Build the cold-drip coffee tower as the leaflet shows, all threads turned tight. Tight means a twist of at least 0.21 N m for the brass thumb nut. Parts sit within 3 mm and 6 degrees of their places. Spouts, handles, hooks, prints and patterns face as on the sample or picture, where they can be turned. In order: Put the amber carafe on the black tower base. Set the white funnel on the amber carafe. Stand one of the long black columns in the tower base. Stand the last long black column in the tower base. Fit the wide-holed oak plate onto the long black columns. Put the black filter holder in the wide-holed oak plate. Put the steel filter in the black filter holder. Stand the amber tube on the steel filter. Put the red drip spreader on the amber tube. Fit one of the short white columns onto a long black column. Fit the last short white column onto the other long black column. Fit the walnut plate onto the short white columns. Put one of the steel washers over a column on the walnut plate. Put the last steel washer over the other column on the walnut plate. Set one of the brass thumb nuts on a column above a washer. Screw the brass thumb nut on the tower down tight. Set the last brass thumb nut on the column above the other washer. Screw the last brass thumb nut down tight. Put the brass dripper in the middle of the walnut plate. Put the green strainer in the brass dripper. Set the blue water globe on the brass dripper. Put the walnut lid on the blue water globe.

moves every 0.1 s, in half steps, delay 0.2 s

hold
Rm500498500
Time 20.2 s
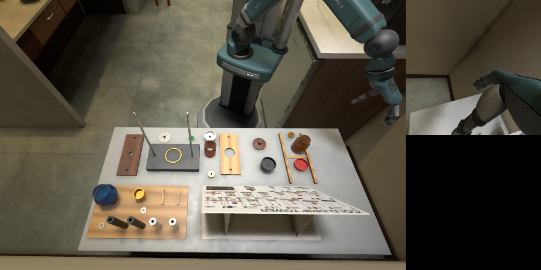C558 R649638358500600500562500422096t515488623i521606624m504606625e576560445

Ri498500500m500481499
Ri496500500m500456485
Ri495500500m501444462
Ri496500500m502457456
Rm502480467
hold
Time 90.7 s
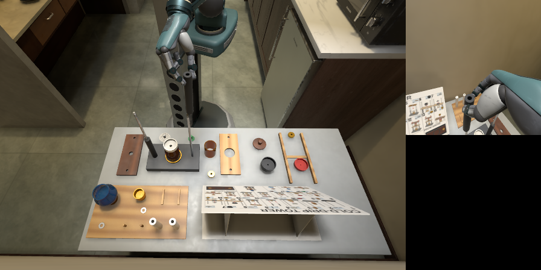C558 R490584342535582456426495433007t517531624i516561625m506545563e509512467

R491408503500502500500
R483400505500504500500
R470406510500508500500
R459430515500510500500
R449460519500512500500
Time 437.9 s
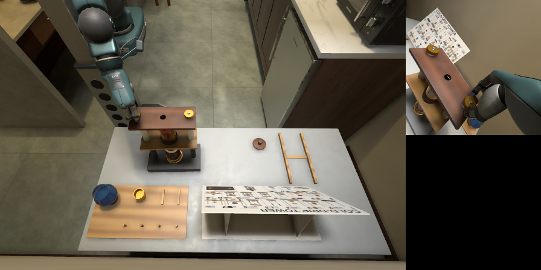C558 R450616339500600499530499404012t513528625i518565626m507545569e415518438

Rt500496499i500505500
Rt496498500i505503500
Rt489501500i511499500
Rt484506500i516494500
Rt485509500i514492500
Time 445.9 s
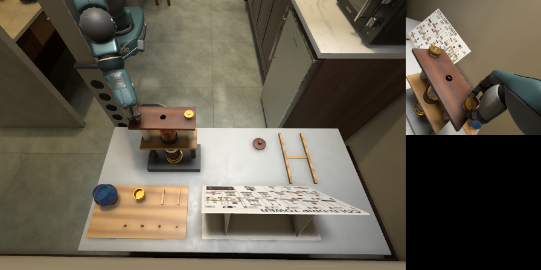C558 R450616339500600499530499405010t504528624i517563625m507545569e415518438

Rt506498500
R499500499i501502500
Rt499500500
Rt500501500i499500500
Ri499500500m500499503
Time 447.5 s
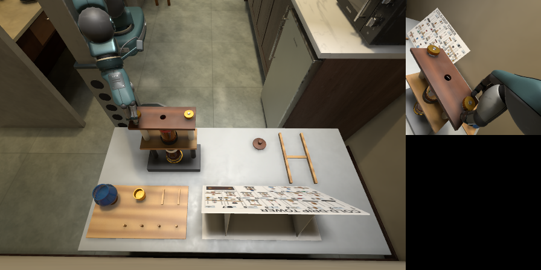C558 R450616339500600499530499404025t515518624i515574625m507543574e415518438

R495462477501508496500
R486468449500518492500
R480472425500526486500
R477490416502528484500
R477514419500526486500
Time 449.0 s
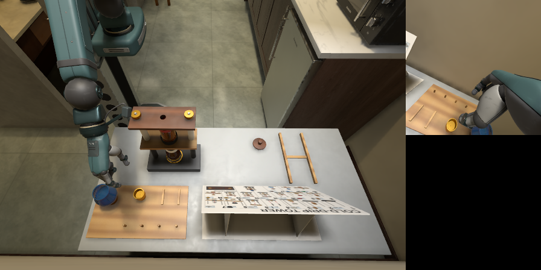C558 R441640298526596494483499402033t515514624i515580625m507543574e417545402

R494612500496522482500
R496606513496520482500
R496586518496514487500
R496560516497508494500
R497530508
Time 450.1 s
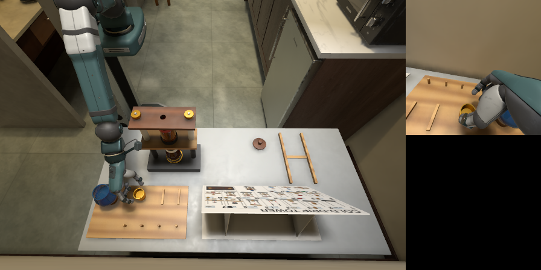C558 R440674298541590485463501407033t515514624i515580625m507543574e418562392

R496534507
R496536504
R497534500
R500530500499500499500
R500516500
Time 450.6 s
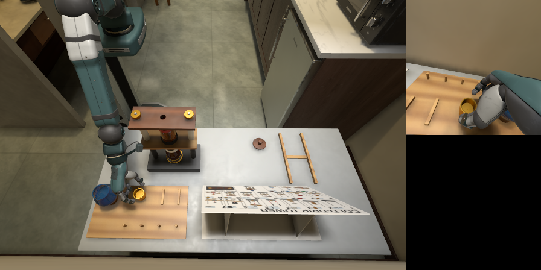C558 R439681299540590485463501407033t515514624i515580625m507543574e417567390

hold
R499500501500500500500
R500500500
Rt500506500i500495500
hold
Rt500506500i500495500
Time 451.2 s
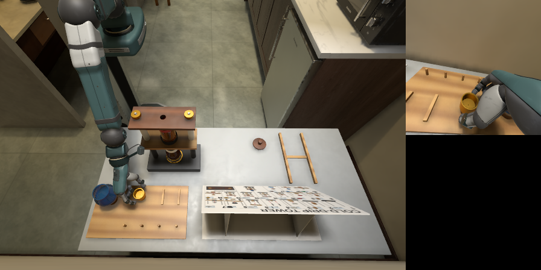C558 R439684299541590484463500407033t515514624i515580625m507543574e418569389

Rt500504500i500495500
Rt500504500i500495500
Ri500495500
Rt501501500i501498500
Rt501507499i501492499m500500499
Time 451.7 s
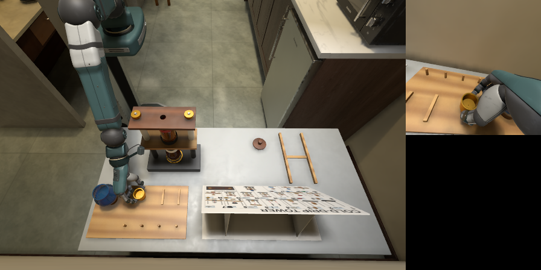C558 R439684299541590484463500407023t515520624i515573625m507543574e418569389

Rt501513497i502487497m500500497
Rt501516496i502485496
Rt501517496i502484496m500500497
Rm500500497
Rt501516497m500500497
Rm500500497
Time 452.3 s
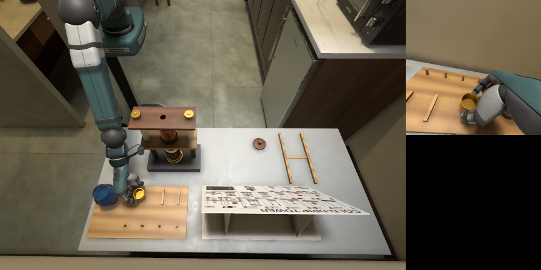C558 R439684299541590484463500407020t515522624i515571625m507543570e418569389

hold
R500496500m500500497
R500478500
R500458500
R501442496m500501498
R504432490
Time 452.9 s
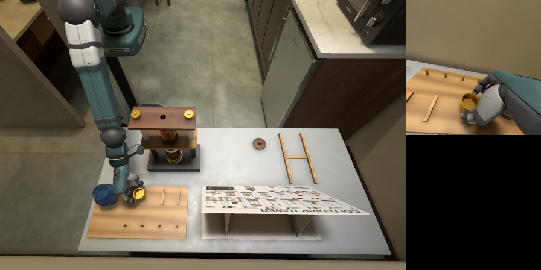C558 R439683299541590484463500407020t515522624i515571625m507543566e418568390

R512414483501498501500
R516398482503498500500
R519388485503498500500
R520388489503498500500
R523388497501496501500
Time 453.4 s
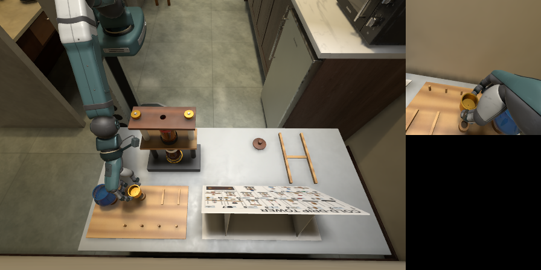C558 R441663296541590485464501407021t515522624i515571625m507544564e417556395

R525388512501496501500
R527392527501494501500
R529398541503494500500
R531406554503494500500
R535412564500492500500
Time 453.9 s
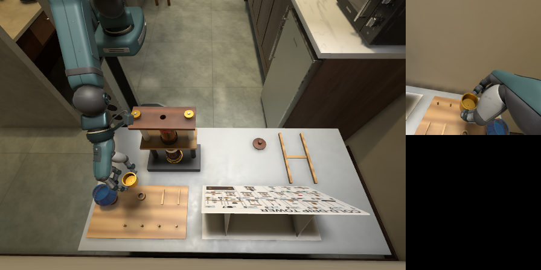C558 R447634297541591488467502406021t515522624i515571625m507544564e418541406

R537418573500492500500
R540426578500490500500
R544434583500488500500
R549446584500488500500
R553466588499486499500
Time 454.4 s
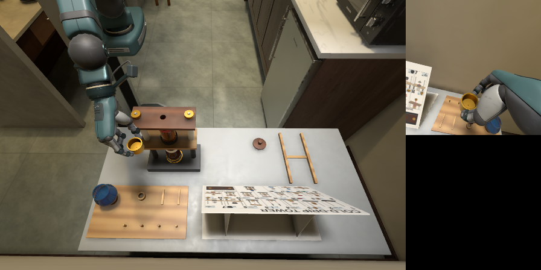C558 R455612314542590491474502404021t515522624i515571625m507544564e418525424

R554488590497486497500
R544502577499488499500
R532506556500490500500
R518504530500494500500
hold
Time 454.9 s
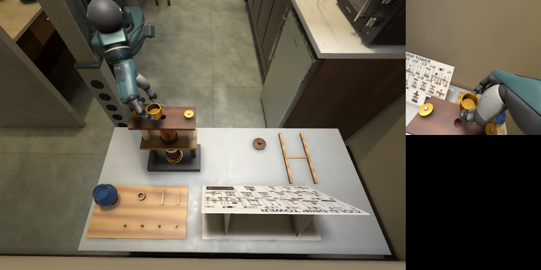C558 R467605336543590493485500401021t515522624i515571625m507544564e417517441

hold
hold
hold
hold
hold
hold
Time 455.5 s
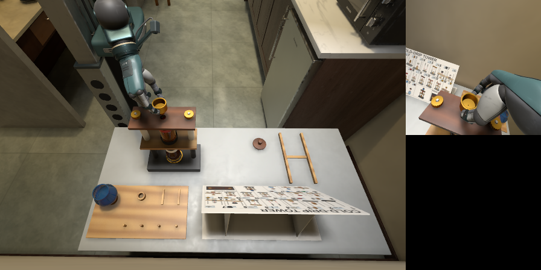C558 R469605340543590494487500401021t515522624i515571625m507544564e417516443

hold
R500502500
R500506500
R500510500501502499500
R500510500
R500510500501502499500
R500510500
R500510500
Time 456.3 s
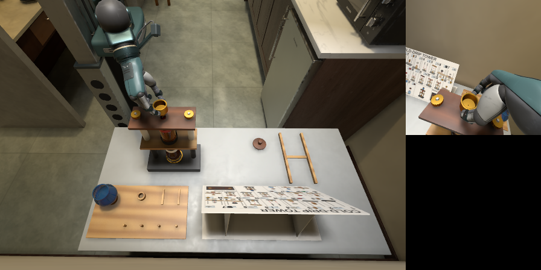C558 R469607340544590495486501401021t515522624i515571625m507544564e417517442

R500510500
R499510501
R499510501
R500512500
R500512500
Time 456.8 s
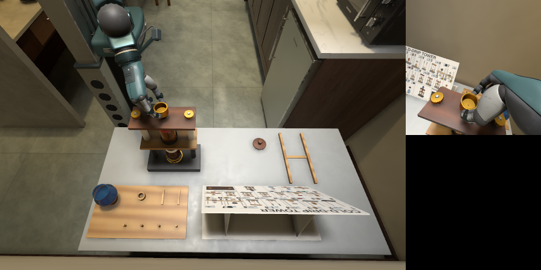C558 R469610340544590495486501401021t515522624i515571625m507544564e418517440

R500512500
R500510500
R500510500
R500510500
R500510500t502516496m500501499
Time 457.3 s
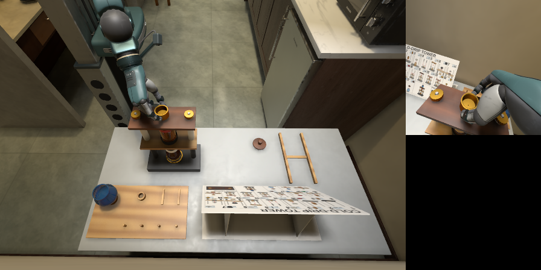C558 R469613340544590495486501401021t515522624i515571625m507544564e418518439

R500510500
R500508500
hold
hold
Rt501512498i501488498
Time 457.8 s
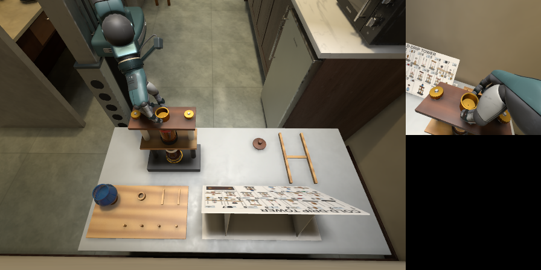C558 R469616340544590495486501401021t516522624i515571625m507545563e419519438

Rt500504499i500496499
Rt500499500i500501500
Rt500497500i500503500
Rt500495500i500505500
Rt500493500i500508500m500499505
Ri500506500m500498507
Rt500497500m500498507
Rm500500506
Rm500500505
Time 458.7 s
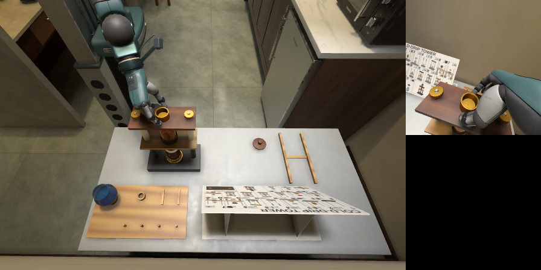C558 R469616340544590495486501401032t516514624i515579625m507544567e419519437

hold
hold
R500482500
R501462501
R503452509501498501500
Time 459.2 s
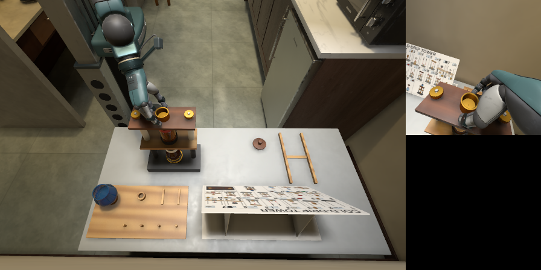C558 R469616340544590495486501401033t515513624i515580625m507543574e419519437

R507454518500494503500
R517460537499486507500
R526466555498480510500
R533484568497476511500
R535506573497474511500
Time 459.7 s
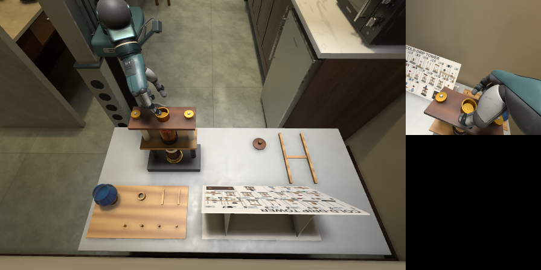C558 R471605345541591497492500400033t515513624i515580625m507543574e416515447

R535538573497472514500
R536562571497470514500
R532580564496470513500
R529588555496472513500
R525596543496474513500
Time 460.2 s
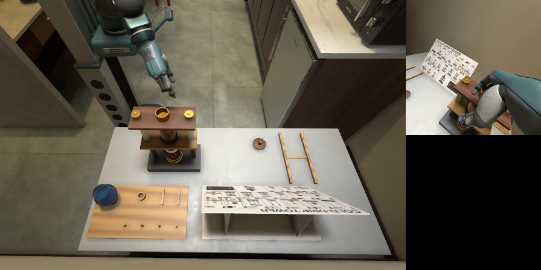C558 R478610362532595503515498401033t515513624i515580625m507543574e416514452

R522600534496476513500
R518604524496478513500
R515606519496478513500
R514606509494478514500
R513606499494478514500
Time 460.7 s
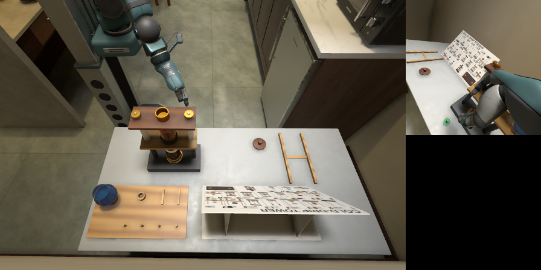C558 R483635372519598504537497407033t515513624i515580625m507543574e425518442

R511606489496480516500
R509606480496482516500
R507602473496484513500
R506596469496488510500
R503574472497494506500
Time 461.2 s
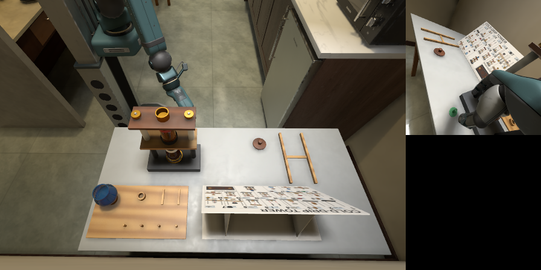C558 R485663371505600502554499416033t515513624i515580625m507543574e440533424

R502552479
R500526489
hold
hold
hold
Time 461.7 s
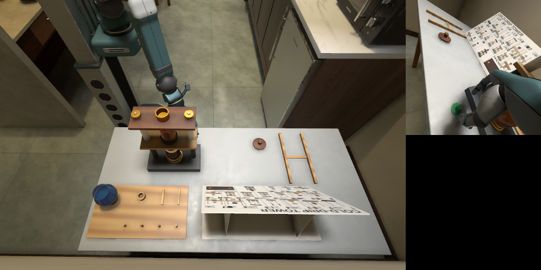C558 R486681365500600500559500419033t515513624i515580625m507543574e446547413

hold
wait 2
R500518503t500512500i500488500
R503534506500498500500
R503544506t499512500i500488500
R501540501t500505500
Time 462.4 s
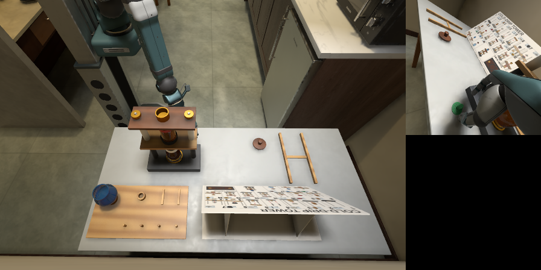C558 R486683365500600500559500419026t515518624i515574625m507543574e447547413

R500524500i500496500
Rt500503500
Rt500502499i500496499
Rt501511497i502489497m500500498
Rt500501500i500498500m499500500
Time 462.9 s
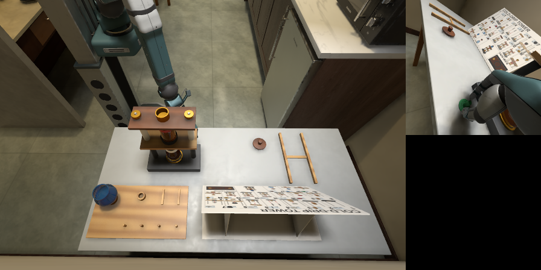C558 R487689366500600500559500419012t515527624i515565625m507543574e449553410

Rt500501501i500499501
Rt499499502i499501502
Rt500502501i500497501m500500501
Rt500505500i501495500
Rt500506500i501494500
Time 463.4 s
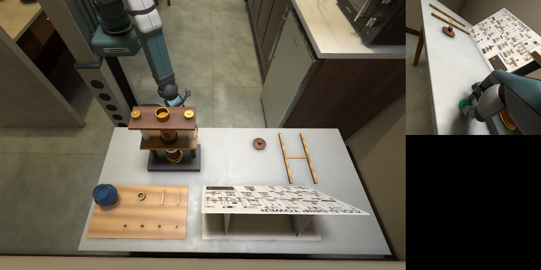C558 R486689366500600500559500419007t515530625i516561626m506543574e449553410

Rt500506500i501494500
Rt500501500i500496500
Rt500505498i500495497m500500499
Rt501509497i502491496m500500497
Rt501513495i502489495
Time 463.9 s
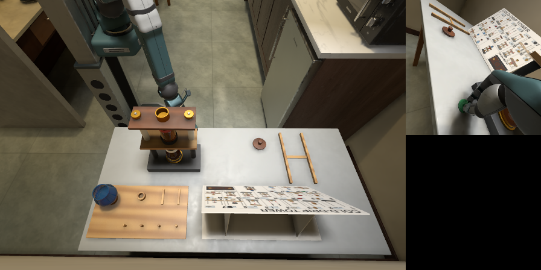C558 R487689366500600500559500419000t515534625i516555626m506543574e449553410

Rm500500497
Rt501512496i501488496m500500497
Rm500500497
Rm500500497
R500496500
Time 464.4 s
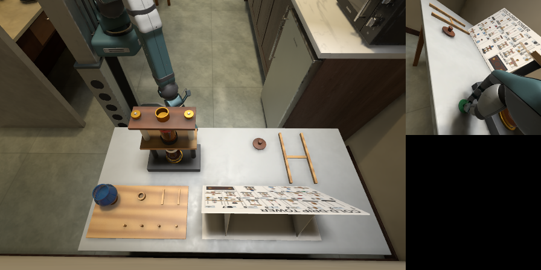C558 R486689366500600500559500419000t515536624i516555626m506543570e449553410

R500478500m500500497
R500454503
R497422506
R494400511m500500497
R491390511
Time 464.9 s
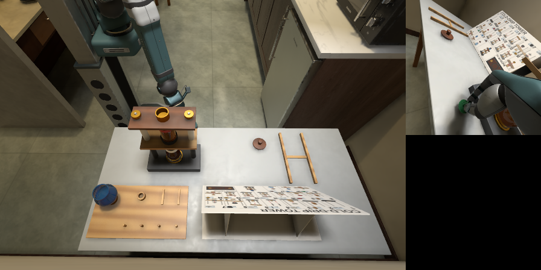C558 R486683366500600500559500419000t515536624i516555626m506544566e448550412

R491388511
R490386510500500500500m500501498
R489386508
R489386503500502500500
R487388496
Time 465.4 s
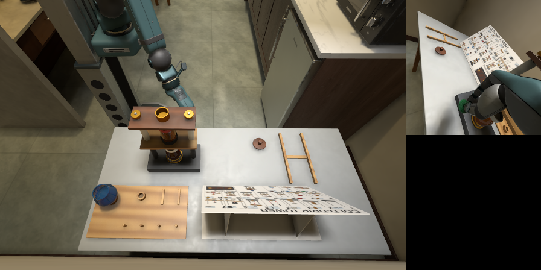C558 R484654369500600500559499419000t515536624i516555626m506544563e437529427

R485390487500504500500
R482390479500506500500
R479392467500508500500
R476398456500510500500
R474408442501512501500
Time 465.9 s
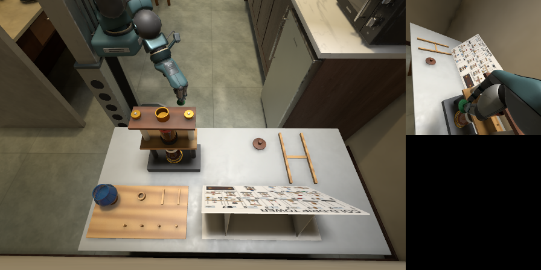C558 R480625366501600499556499417000t515536624i516555626m506545563e423517443

R472420429501512501500
R470440418501514501500
R468462416500514500500
R473484426500512500500
R478498443499508501500
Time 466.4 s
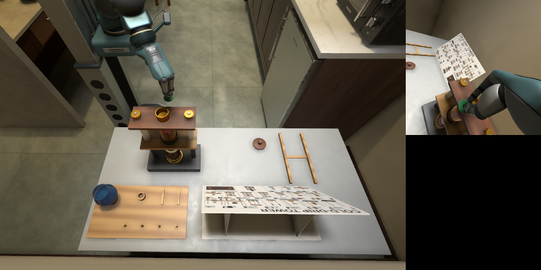C558 R474605349500600500547500412000t515536624i516555626m506545563e419516445

R485502467
hold
hold
hold
hold
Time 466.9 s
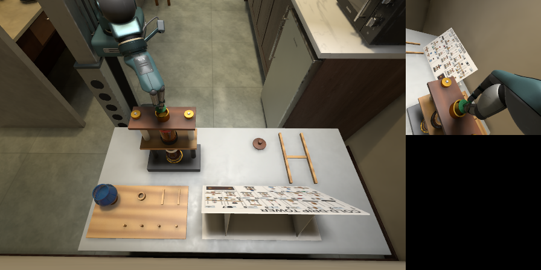C558 R470604339500600500543500409000t515536624i516555626m506545563e420518438

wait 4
R500502500
R501506501
R501510501499498501500
R503510500
R503510500497498500500
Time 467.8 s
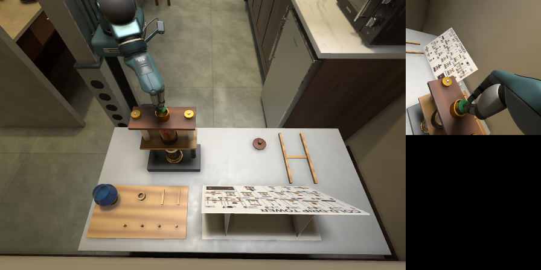C558 R470604339500600500543500410000t515536624i516555626m506545563e420518438

R501508501
R500508500
R500506500t503511497
R500506500
R500506500
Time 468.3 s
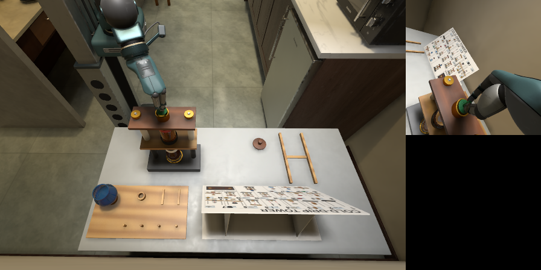C558 R470607339500600498544499410000t515535624i516555626m506545563e420519438

R500506500
R500508500
R500510500
R500510500
R500510500
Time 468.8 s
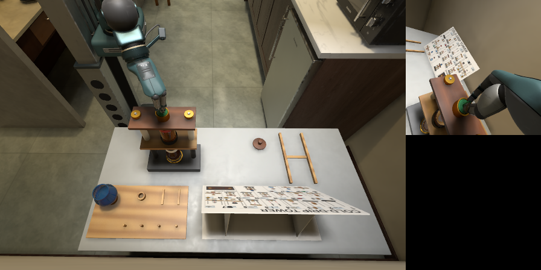C558 R470609339499600498544499410000t516535624i516555626m506545562e421519437

R500510500
R500508500
hold
hold
Rt501512496
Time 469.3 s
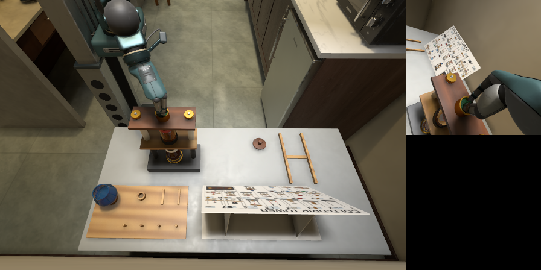C558 R470611339499600498544499410000t516535624i516555626m506545562e421519436

hold
Rt500506498i501494498
Rt501500500i500499500
Rt501498500i500502500
Rt501496500i500504500
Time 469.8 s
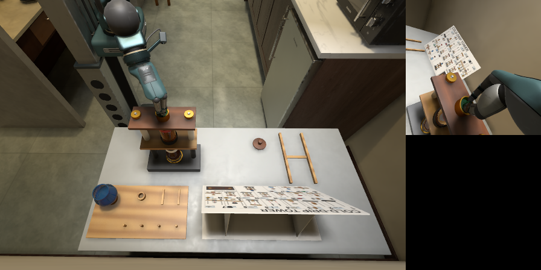C558 R470611339499600498544499410000t516535624i516555626m506545562e421519436

Rt500495500i499505500
Rt500496500i499504500
hold
Rt500496500
Ri500503500
Rt500496501
